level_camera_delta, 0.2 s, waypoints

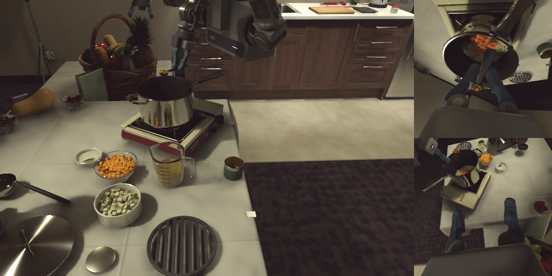R -276 279 1306, 3 59 -81, -99 -9 -10, 72. L -97 385 1001, -24 94 -22, 72 2 -70, 12. Base. Camera 669, 0 57 82, 100 -1 0

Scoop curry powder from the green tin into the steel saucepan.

R500500500500500500500 L494502509522494505488 B500500500
